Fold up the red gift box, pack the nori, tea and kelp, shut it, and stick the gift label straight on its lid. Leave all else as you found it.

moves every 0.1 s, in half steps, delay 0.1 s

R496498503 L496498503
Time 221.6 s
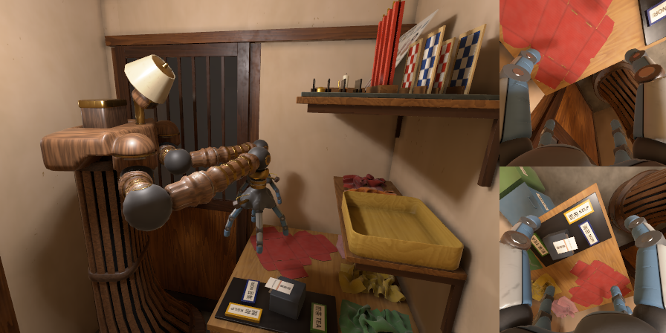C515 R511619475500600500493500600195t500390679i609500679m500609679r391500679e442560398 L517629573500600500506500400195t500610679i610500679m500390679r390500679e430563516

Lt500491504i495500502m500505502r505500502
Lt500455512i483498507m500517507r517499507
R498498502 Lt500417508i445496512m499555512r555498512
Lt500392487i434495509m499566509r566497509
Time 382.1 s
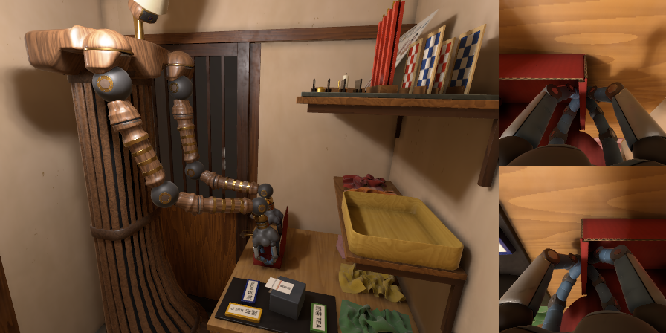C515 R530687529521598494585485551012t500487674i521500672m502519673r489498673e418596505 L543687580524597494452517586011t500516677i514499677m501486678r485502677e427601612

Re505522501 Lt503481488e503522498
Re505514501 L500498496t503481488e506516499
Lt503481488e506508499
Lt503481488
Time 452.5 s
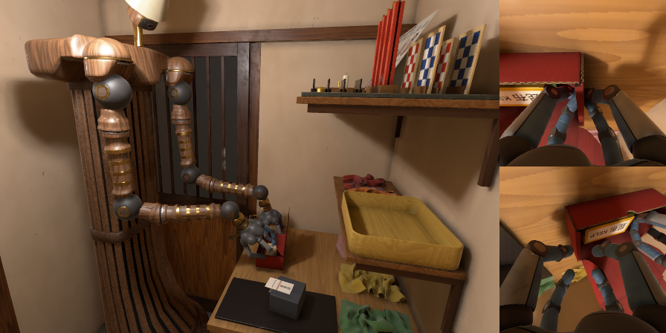C515 R527670525561577518567437540056t500462679i537500679m502538679r462500679e381608503 L544688579534594492451525584008t500512677i515495677m504484677r489502675e421608614

R511492444496494516500
R509496464497496511500m499499500
hold
R501496497m500498499
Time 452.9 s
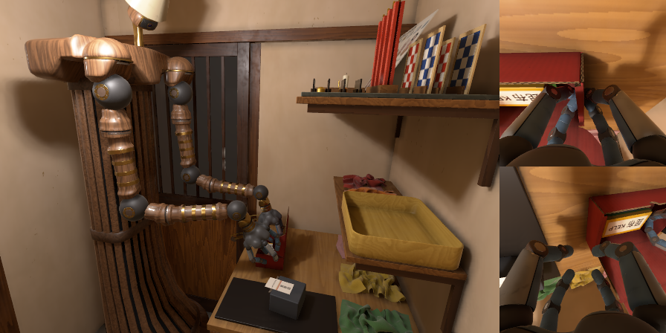C515 R529669514552584518571446544058t500462679i537500679m500540680r462500679e388608501 L544688579534594492451524584008t500512677i515495677m504484677r489502675e421608614

hold
hold
hold
R500500500
R501502502
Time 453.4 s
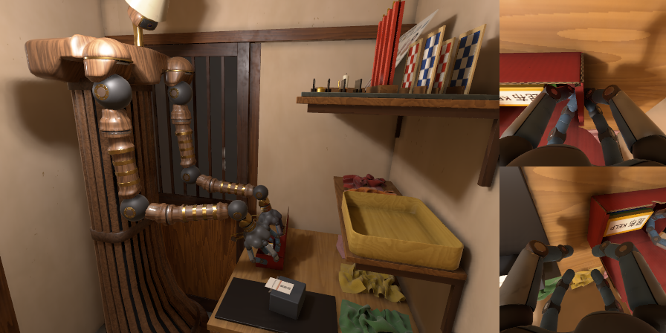C515 R529668513551584518572446545056t500462679i537500679m500538679r462500679e389608501 L544688579534594492451524584008t500512677i515495677m504484677r489502675e421608614

hold
hold
hold
R486496504499500505500t500504500i495500500m500496500r505500500
R470492508496500512500t500510500m500490500
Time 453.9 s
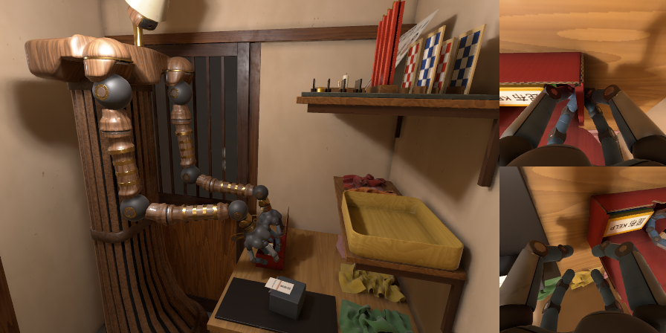C515 R529668513551584518572446545056t500462679i537500679m500538679r462500679e389608501 L544688579534594492451524584008t500512677i515495677m504484677r489502675e421608614

R450486518489498521500t500505500i495500500m500495500r505500500
R434482526484498528500t500505500i495500500m500495500r505500500
R431480536482498532500t500503500i495500500m500497500r505500500
R443484548483498534500t500503499i496500498m500496498r503500498
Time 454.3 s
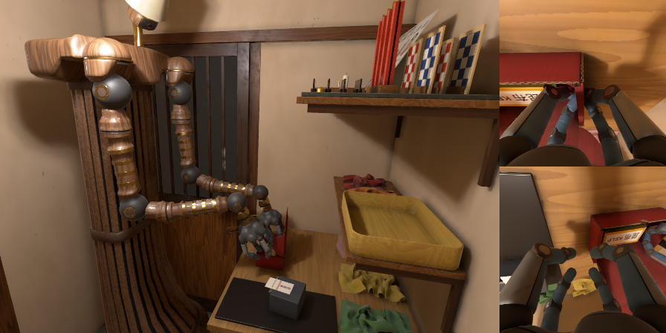C515 R519666517539591512578460549042t500469679i532500679m500531679r468500679e387608502 L544688579534594492451524584008t500512677i515495677m504484677r489502675e421608614

R476492570490498529500t500507497i490500495m500489495r510500495
R510500587494498525500t500501499i498500499m500498499r502500499
R527506593497498523500t500503499i494500499m500495499r506500499
R530512589499498522500t500505498i492500497m500493497r508500497
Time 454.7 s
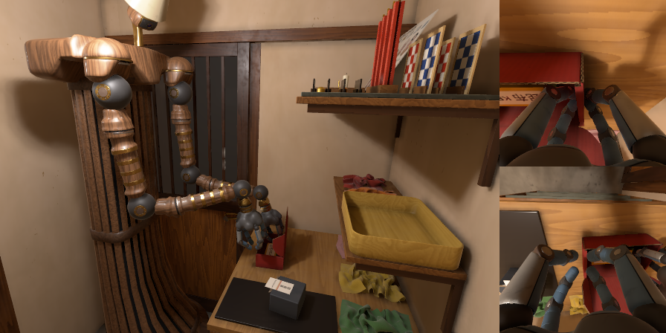C515 R512664531519598504583482553029t500475677i524500676m500523676r475500676e398607503 L544688579534594492451524584008t500512677i515495677m504484677r489502675e421608614

R526528571502498522500t500507498i490500496m500491496r510500496
R520544549503498521500t500496502i506500503m500506503r494500503
R513550525505498513500i510500505
R505550509
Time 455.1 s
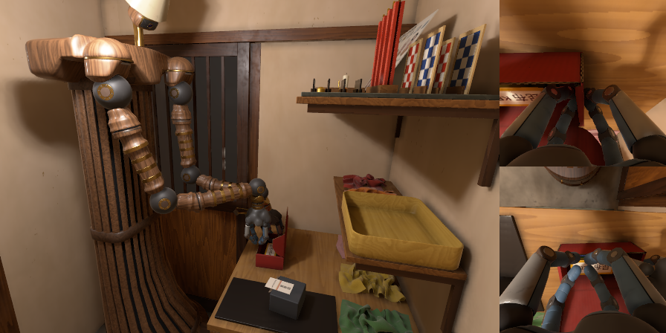C515 R517671546503600503584496554020t500479676i518500675m500518674r481500674e418601506 L544688579534594492451525584008t500512677i515495677m504484677r489502675e421608614

R498544501
R499532498
R499516498
R499506498
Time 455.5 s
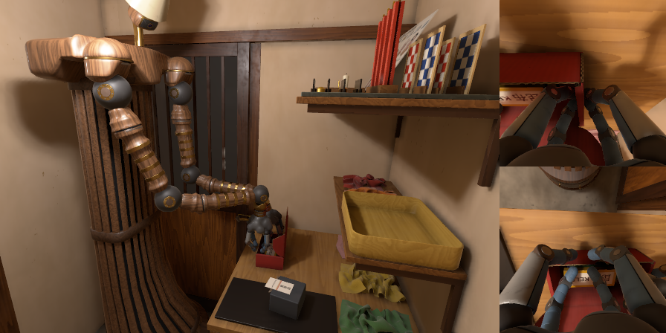C515 R518680548500600505584497554035t500473678i527500679m500527679r472500679e421600507 L544688579534594492451525584008t500512677i515495677m504484677r489502675e421608614

hold
hold
Rt500502500i497500500m500498500r502500500
Rt500504500i495500500m500496500r504500500
Ri495500500r505500500
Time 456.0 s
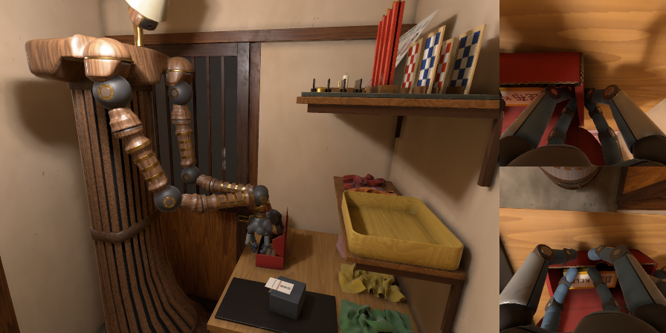C515 R518681548501600505584496554035t500473678i527500679m500527679r472500679e421600507 L544688579534594492451525584008t500512677i515495677m504484677r489502675e421608614

Rt500504500i494500500m500495500r505500500
Rt500504500i494500500m500495500r505500500
Rt500504500i494500499m500495500r505500500
Rt500504500i494500499m500495500r505500500
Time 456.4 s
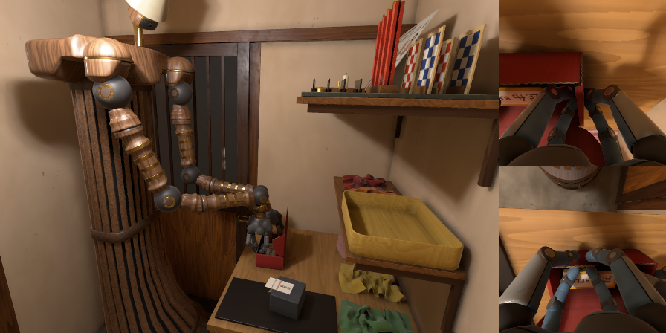C515 R518681548501600505584496554024t500478679i520500679m500522679r478500679e420600507 L544688579534594492451525584008t500512677i515495677m504484677r489502675e421608614

Rt500504500i494500500m500495500r505500500
Rt500504500i500500499m500495500r505500500
Rt500504500i501500499m500495500r506500500
Rt500501500m500494500r506500500
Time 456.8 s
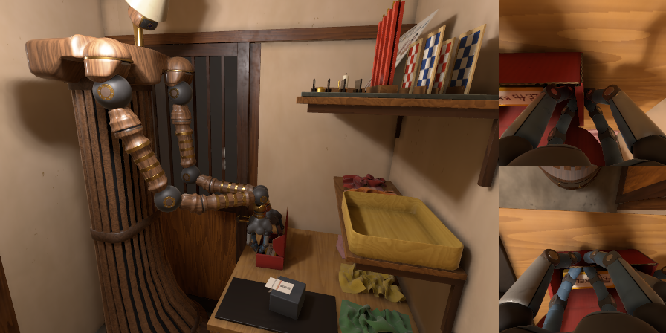C515 R518681548501600505584496554015t500482679i517500680m500517679r483500679e420600507 L544688579534594492451525584008t500512677i515495677m504484677r489502675e421608614

Rt500499500m500494500r506500500
Rm500494499r507500499
Rt500501499m500497498r503500498
Rt500510495i488500494m500486491r515500491
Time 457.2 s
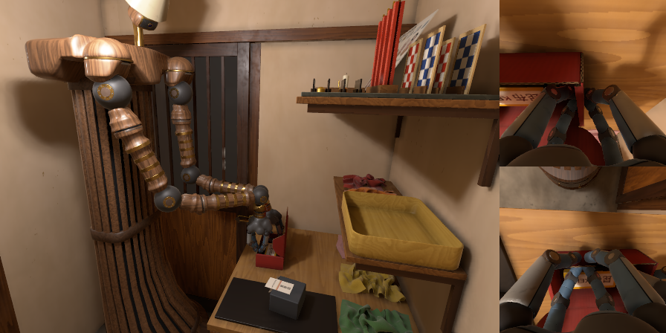C515 R518681548501600505584496554010t500483679i518500679m500512680r488500680e421600507 L544688579534594492451525584008t500512677i515495677m504484677r489502675e421608614

Rt500517491i478500487m500477484r524501483
Rt500517491i478501487m499476484r525501483
Rt500515491i482502489m499476484
Rt500516490i481503488m499473481r527500481
Rt500518488i479504486m499470478r530500478
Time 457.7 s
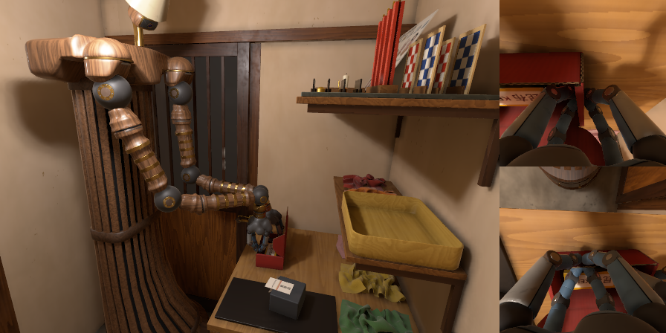C515 R518681548501600505584496554004t500486678i512498676m501510679r490500679e420600507 L544688579534594492451525584008t500512677i515495677m504484677r489502675e421608614

Rt500520486i476504483m499467475r533500475
R500498500500500500500t500520487
Rr532499476
Ri477505484m498468476 L496516500t500489494i484503491m498516491r514499492
R500502500 L496512500t500501500i499500500m500501500r501500500
R500506500 L496508500i501500500m500499500r499500500
R498508501 L496502500t500502500i501500500m500499500r499500500
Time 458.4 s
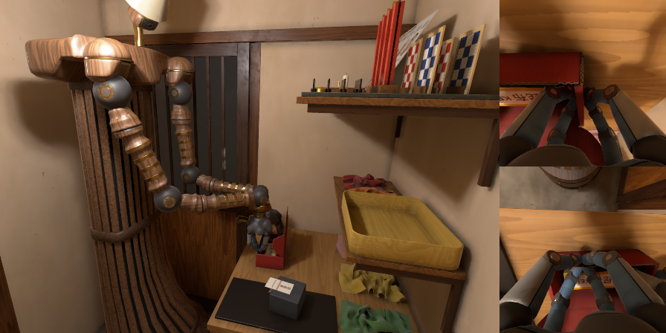C515 R518682547501600505584496554004t500487677i512498676m500510678r490500679e421600507 L544688579534594492451525584010t500513678i516495678m504483678r488502676e421608614

R497512499t499520487i478506485 L496498500i501501499m499499499r498500499
R496516500 L497496499t500502499i502501499m499498499r498500499
L497494499t500511500i509503500m498491500r489499501
Ri475502482m499468477r532500476 Lt500520501i517505500m496483500r482498502
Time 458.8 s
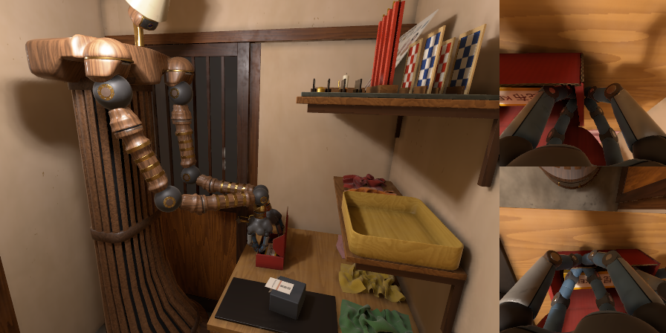C515 R518682547501600505584496554003t500487677i512498676m501510678r491500678e421600507 L544687579533594492451524583016t500516677i519495677m504480678r485502676e421608614

L500498500t500522501i519504501m497481501r479498503
R496516500 Lt500513501i513502501m498488501
Li509502502
Li508502502
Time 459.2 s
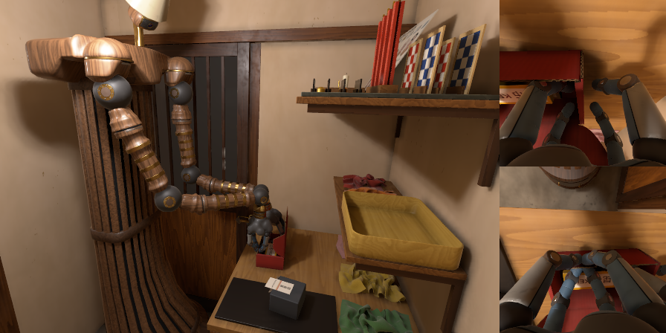C515 R518682548501600505584496554003t500487677i512497675m501509678r491500678e421600507 L544687579533594493450524583055t500538679i533498677m500463678r465500678e421608614

Lt500499500i508503502
Li508502502
L495494499i507502502
L491480501
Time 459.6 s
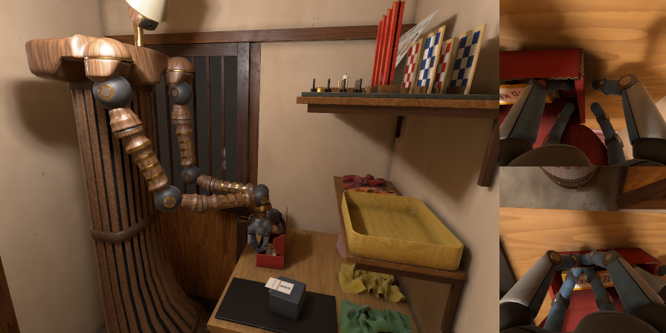C515 R518682548501600505584496554003t500487677i512497675m501509678r491500678e421600507 L544687579533594492450524583055t500538679i538500679m500462679r463500679e421608614

L488462500
L487446501i501501500
L487436510i497499499
L486436523498500501500i496499499
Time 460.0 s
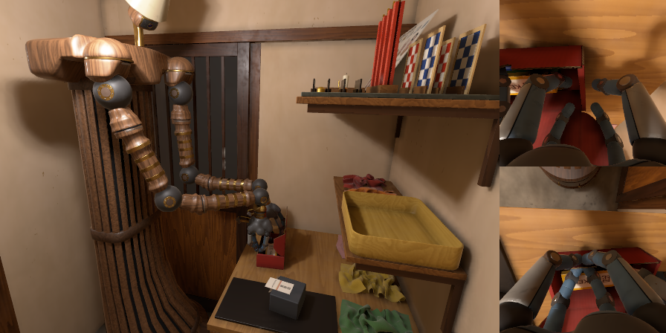C515 R518682548501600505584496554003t500487677i512497675m501509678r491500678e421600507 L542677580534594492451524583055t500538679i542501680m500462679r463500679e419608615

L485444541494500501500
L485452565492498502500
L486464566492498502500
L489478548494500501500
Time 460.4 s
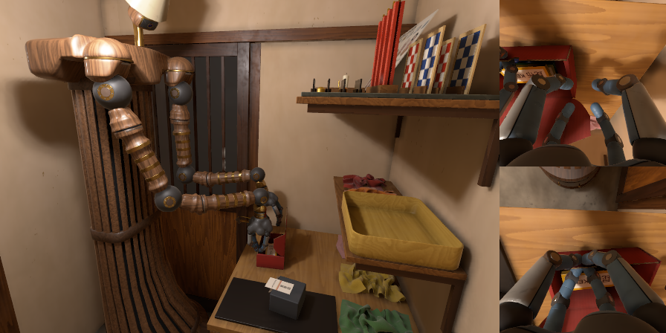C515 R518682548501600505584496554003t500487677i512497675m501509678r491500678e421600507 L538665590533594489450528582055t500538679i539500679m500462679r463500679e414608617

L497488534
L506494529
L522498533498500501500
L543502542497500502500
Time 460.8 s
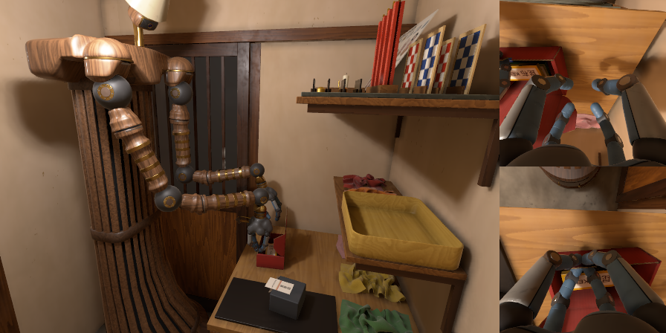C515 R518682548501600505584496554003t500487677i512497675m501509678r491500678e421600507 L538663597532594486450529581055t500538679i538500679m500462679r463500679e412608618

L563502535496500505500
L574500512492500507500
L572498488492500507500
L558500472
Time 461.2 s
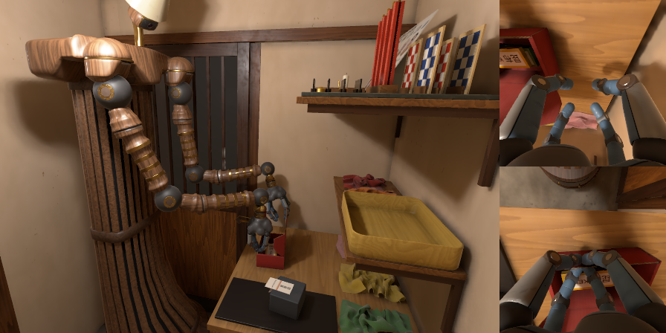C515 R518682548501600505584496554003t500487677i512497675m501509678r491500678e421600507 L551664603529594482449531580055t500538679i538500679m500462679r463500679e427607616

R495516499 L538500461498500501500
L517500455497500499500
L497502455497500499500
L479504461495500499500
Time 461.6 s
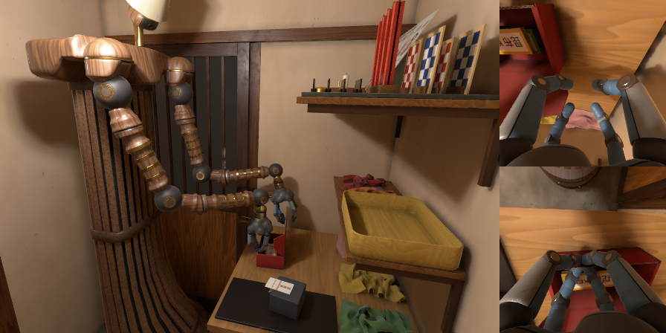C515 R518682548501600505584496554003t500487677i512497675m501509678r491500678e421600507 L560664595527594479448532579055t500538679i538500679m500462679r463500679e437605614

L466504478492498495500
L458504504490498492500
L453506514489498490500
L451510511488498488500
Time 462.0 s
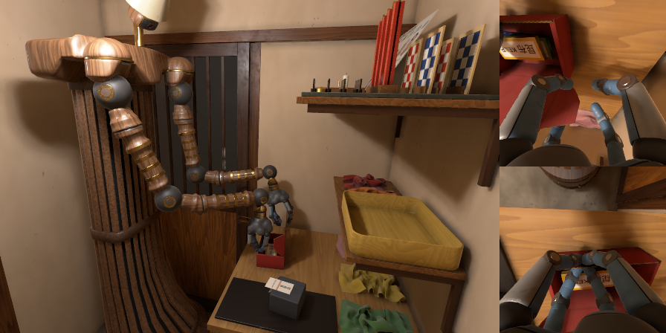C515 R518682548501600505584496554003t500487677i512497675m501509678r491500678e421600507 L553665592531592474449539577056t500537679i538500679m500462679r463500679e429607615

L450512502486496485500
L449514493483494482500m501502500
L451514480481494483500m503503499
L457512467481496483500m505504499
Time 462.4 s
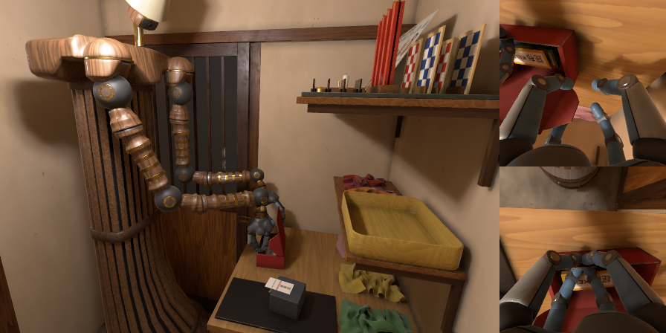C515 R518682548501600505584496554003t500487677i512497675m501509678r491500678e421600507 L543668592542584466451553570058t500537679i538500679m496460680r463500679e411608619

L467510457485496486500m506504499
L478508448487498489500m507502500
L487504447491500493500m508499500
L497502455m509497501
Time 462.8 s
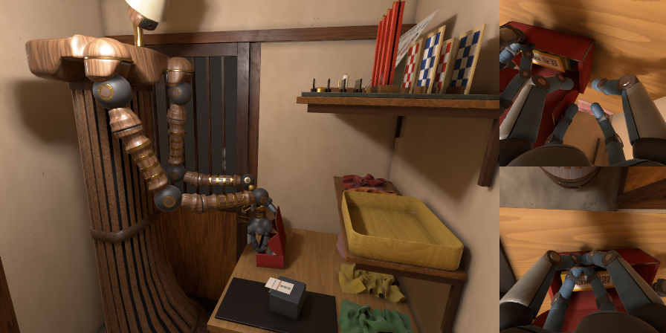C515 R518682548502600505584496554003t500487677i512497675m501509678r491500678e421600507 L538669583550576459453564561051t500537679i538500679m496466678r463500679e399607621

L501498471m508496501
L502498487m507496501
hold
Lm502496501
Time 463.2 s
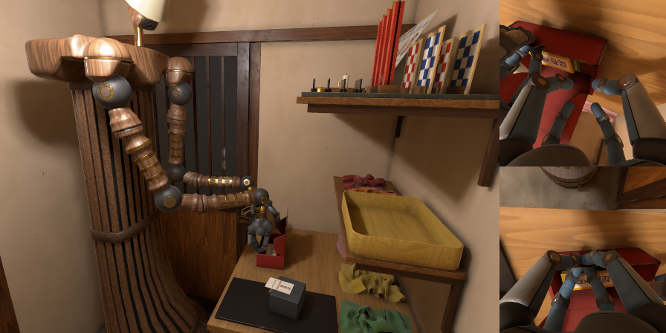C515 R518682548501600505584496554003t500487677i512497675m501509678r491500678e421600507 L538669578551575458454565561054t500538679i538500679m504464678r463500679e399607621

hold
L499500505m500497501
L499498522504502502500m499497501
L508494542509504507500m498498501
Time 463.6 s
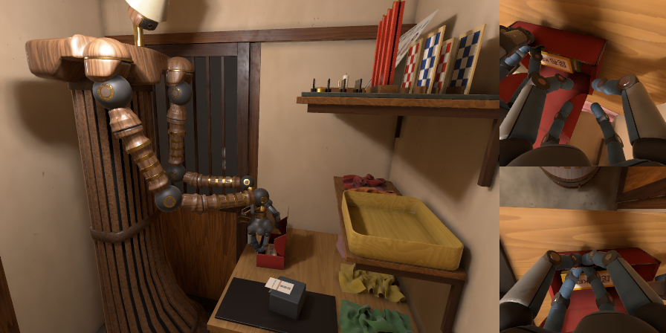C515 R518682548501600505584496554003t500487677i512497675m501509678r491500678e421600507 L538669579551575458454565561056t500538679i538500679m505462679r463500679e399607621

L528490558512504512500m497499500
L534490557511506514500m496499500
L530492543510504513500
L519496524507502508500m498501500
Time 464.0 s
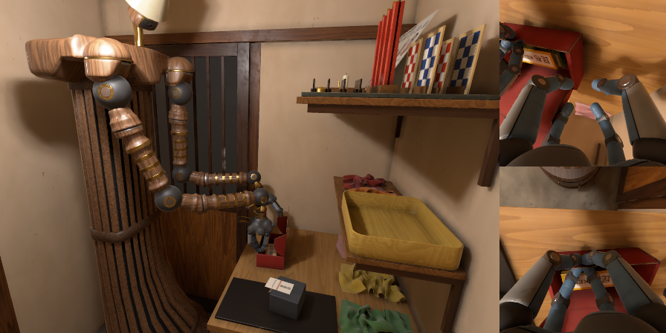C515 R518682548501600505584496554003t500487677i512497675m501509678r491500678e421600507 L543668591543582462452556567057t500538679i538500679m501461679r463500679e407608619

L508496509
L498498501501500502500
hold
hold
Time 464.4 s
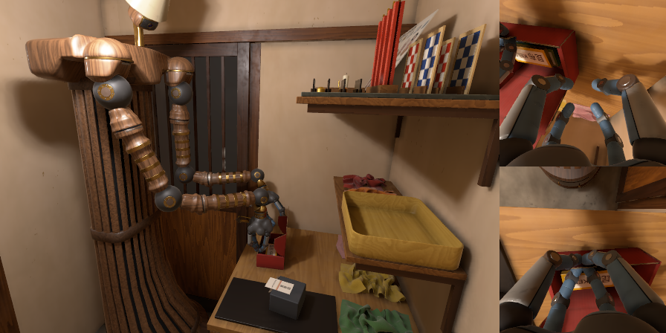C515 R518682548501600505584496554003t500487677i512497675m501509678r491500678e421600507 L545668593540584463451553569056t500538679i538500679m500462679r463500679e412608619

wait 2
L501500497
hold
L500500500
hold
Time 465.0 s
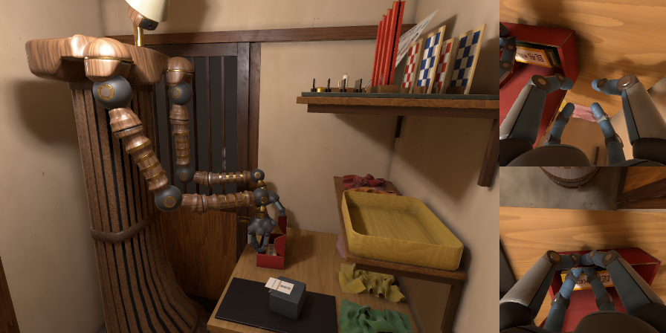C515 R519682548501600505584496554003t500487677i512497675m501509678r491500678e421600507 L545668593540584464451553569056t500538679i538500679m500462679r463500679e412608619

hold
R493510500t500515490i481502487m499476483r525500483 Lt500503500i502500500m500498500r497500500
R493506500t500505497i493501496m500491495r509500495 Lt500507500i506500500m500494500r493500500
R493502500t500499500i501500500m500501500r499500500
R493498500t500499500i501500500
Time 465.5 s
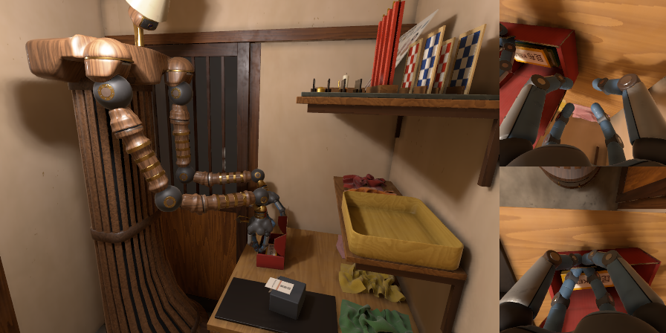C515 R518682548501600505584496554004t500486677i512497676m501510678r490500679e421600507 L545668593540584464451553569061t500541679i540500679m500460679r460500679e412608619

R495498499t500499500i502500500m500501500r499500500 Lr498500500
Rt500498499m501501499r499499499
Rt500494500i506501500m500506499r494499499
Rt500486500i514502501m500514499r483499499
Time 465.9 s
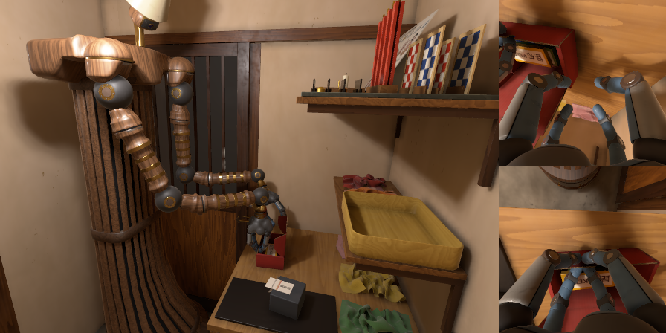C515 R518681548501600505584496554010t500484678i514497676m500513679r487500679e420600507 L545668593540584464451553569069t500544679i544500679m500456679r456500679e412608619

Rt500483501i520502502m500520500r476500499
Rt500482501i522502503m500521501r478500501
Rt500483501i521501502m500520501r481500501
Rt500489501m500514501 L497498499
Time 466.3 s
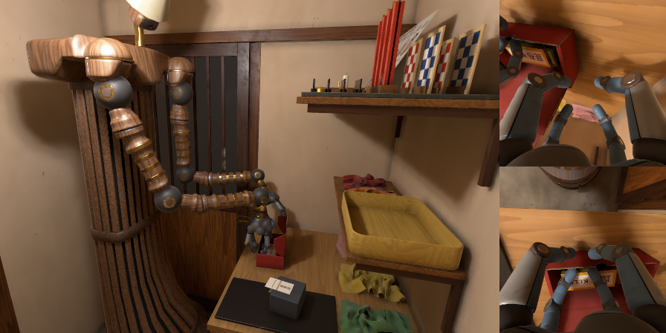C515 R518681548501600505584497554045t500466678i533499678m500531678r467500678e420600507 L545668593540584464451553569069t500544679i544500679m500456679r456500679e412608619

Rt500495500i506501500 L495494503505502504500
R497496499 L494486510508504509500
R497486499 L494476522515504517500
R496472498 L492470530521506523500
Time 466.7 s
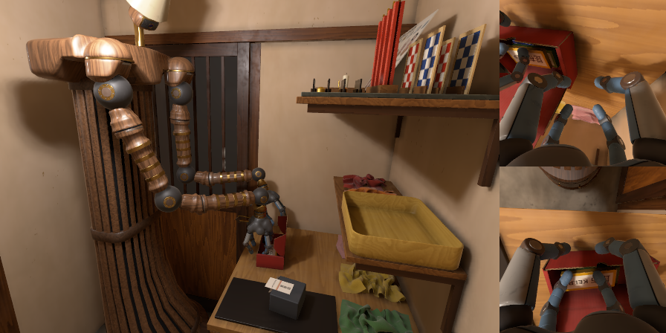C515 R518681548501600505584497554069t500455679i545500679m500544679r456500679e420600507 L544667594537586465450550571069t500544679i544500679m500456679r456500679e414608618

R496456498 L490466534524506528500
R493444497499500498500 L496464533524502528500
R484442484498498489500 L523470519516490527500
R472448465495496480500 L551478504508478525500
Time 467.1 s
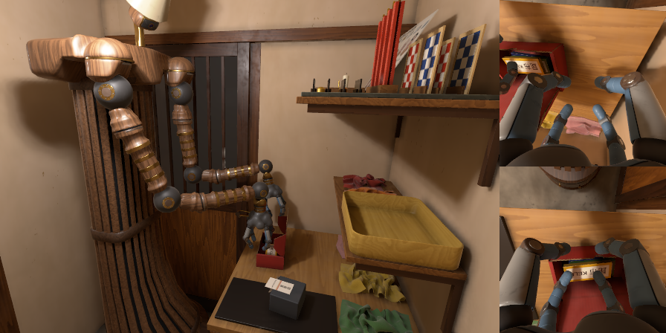C515 R518674548501600505584496554070t500455679i545500679m500544679r456500679e419601506 L543661601521595477446531578069t500544679i544500679m500456679r455500679e425607616

R470464441498498480500 L569480494503470521500
R472478421502500485500 L570482489501468518500
R476488409504500491500 L556486485500466516500
R478494408506500494500 L541490483501466513500
